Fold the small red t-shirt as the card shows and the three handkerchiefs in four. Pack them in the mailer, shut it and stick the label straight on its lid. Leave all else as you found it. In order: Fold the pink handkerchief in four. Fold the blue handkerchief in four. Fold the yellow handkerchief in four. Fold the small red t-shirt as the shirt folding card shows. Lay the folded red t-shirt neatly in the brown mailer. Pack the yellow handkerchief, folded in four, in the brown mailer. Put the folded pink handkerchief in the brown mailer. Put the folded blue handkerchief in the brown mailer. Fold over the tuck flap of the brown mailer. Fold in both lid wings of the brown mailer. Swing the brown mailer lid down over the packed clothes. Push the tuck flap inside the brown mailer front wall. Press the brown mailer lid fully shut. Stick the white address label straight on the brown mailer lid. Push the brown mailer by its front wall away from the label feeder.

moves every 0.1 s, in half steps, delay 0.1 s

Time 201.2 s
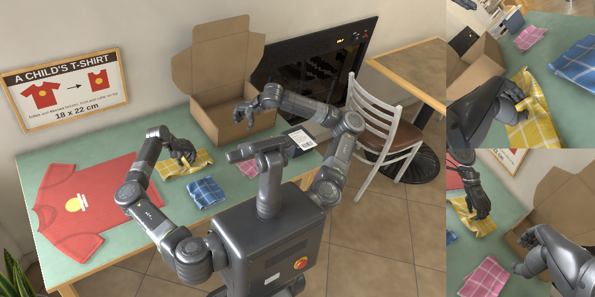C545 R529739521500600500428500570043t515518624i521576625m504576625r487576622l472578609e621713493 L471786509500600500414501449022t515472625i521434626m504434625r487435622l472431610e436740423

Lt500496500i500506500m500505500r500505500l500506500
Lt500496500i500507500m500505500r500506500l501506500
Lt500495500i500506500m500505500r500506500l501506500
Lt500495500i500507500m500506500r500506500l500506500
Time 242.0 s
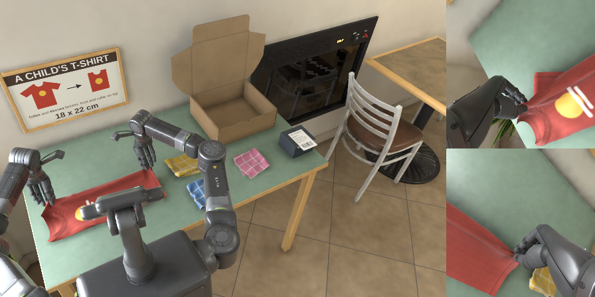C545 R432773489527585454456553573000t515538625i521550626m504550625r487547622l472549610e499721455 L354773443527585454543447427000t515462626i522448626m504448625r487453622l473451610e349727369

R492510512496500498500 L493508514497500500500
R492510515496502498500 L491510514499500498500
R490512516 L489512515497500497500
R490512516499500498500 L489512515
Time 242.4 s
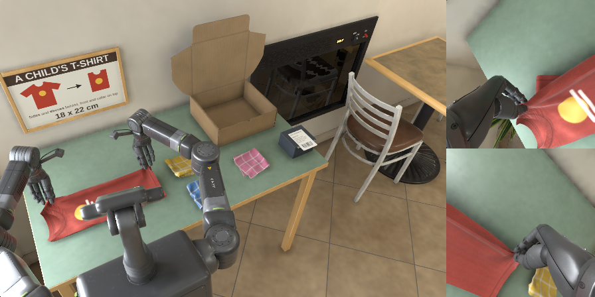C545 R430776493528583452458555572000t515538625i521550626m504550625r487547622l472549610e493723454 L352776447529583453542445428000t515462626i522448626m504448625r487453622l473451610e353727373

R490514516 L490514516498500501500
R490514516 L490514516
R491516514 L492514515
R491514514 L492514512
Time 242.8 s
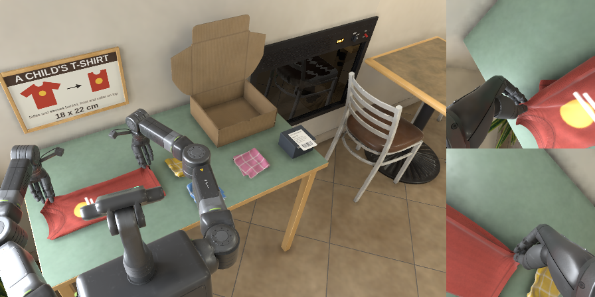C545 R427780497528583451458556571000t515538625i521550626m504550625r487547622l472549610e485725452 L350779451529583452543444429000t515462626i522448626m504448625r487453622l473451610e358728379

R492512512 L492514512
R494510511 L492510512
R495508510 L495508510
R497506505 L497504505
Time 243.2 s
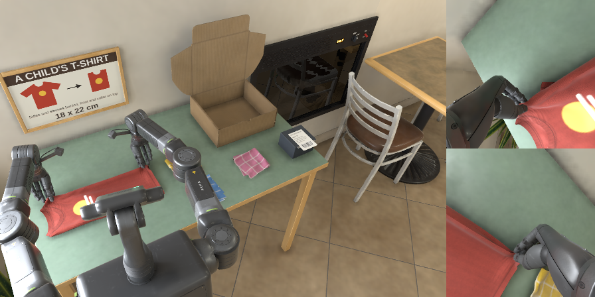C545 R426783500528583451458556571000t515538625i521550626m504550625r487547622l472549610e477726449 L348782454529583452543444429000t515462626i522448626m504448625r487453622l473451610e365728384

hold
hold
R503496497
hold
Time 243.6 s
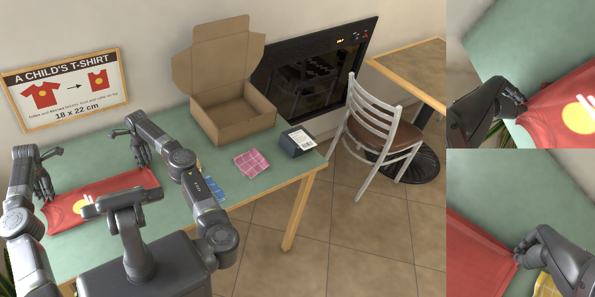C545 R425783501528583452458556571000t515538625i521550626m504550625r487547622l472549610e475726448 L347783455528583452543444429000t515462626i522448626m504448625r487453622l473451610e367728385

hold
hold
L503498495
R503496492 L503498492
L503498492
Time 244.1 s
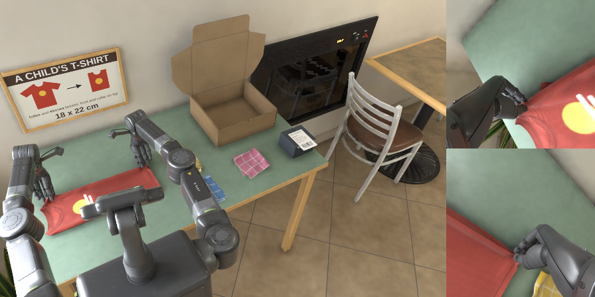C545 R425783500528583452458556571000t515538625i521550626m504550625r487547622l472549610e475726449 L347783454528583452543444429000t515462626i522448626m504448625r487453622l473451610e366728384

hold
R503498495
hold
hold
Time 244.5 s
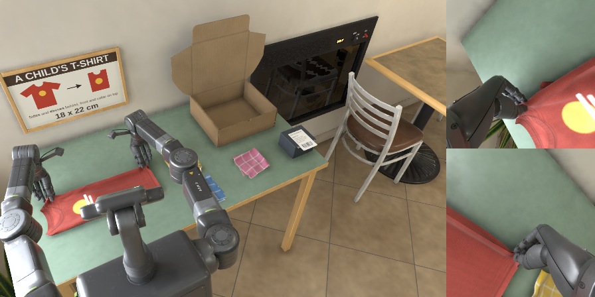C545 R425783500528583452458556571000t515538625i521550626m504550625r487547622l472549610e476726449 L348783454528583452543444429000t515462626i522448626m504448625r487453622l473451610e365728384

hold
R503488492501500502500 L505488493
R506478489504500502500 L506480489503500500500
R511472488504500502500 L508472485504500502500
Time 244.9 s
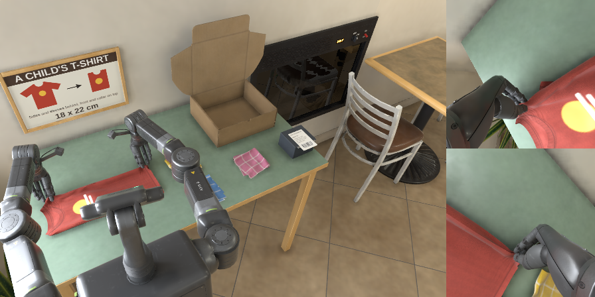C545 R426781499528584453457555572000t515538625i521550626m504550625r487547622l472549610e481725451 L348781454528583453543445428000t515462626i522448626m504448625r487453622l473451610e363728382

R511472485504500502500 L510472484505500503500
R510470484505500503500 L510470484505500503500
R510468484505500503500e538480510 L511468482505500503500
R511464482505500503500 L511464482507500502500e472486474
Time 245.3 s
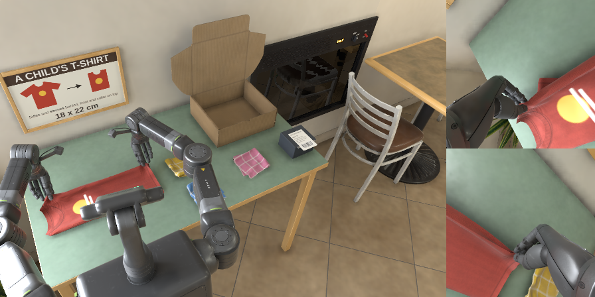C545 R427776497526586456456551574000t515538625i521550626m504550625r487547622l472549610e490722454 L350775451526586456544449426000t515462626i522448626m504448625r487453622l473451610e355727375

R513462481505500503500 L511462480507500502500
R513460478507500505500 L512462477505500503500
R513462478508500506500 L513462478508500503500
R514458477508500506500 L514458477510500505500
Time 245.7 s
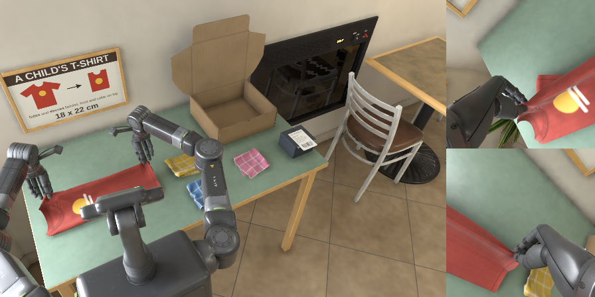C545 R430768493523589461455545577000t515538625i521550626m504550625r487547622l472549610e499718455 L352768447524589461545454423000t515462626i522448626m504448625r487453622l473451610e349724368

R515456474510500505500 L515456474510500505500
R516456473511500506500 L516456473511500506500
R518456471511500506500 L516456473511500506500
R518458469511500506500 L516458470511500506500
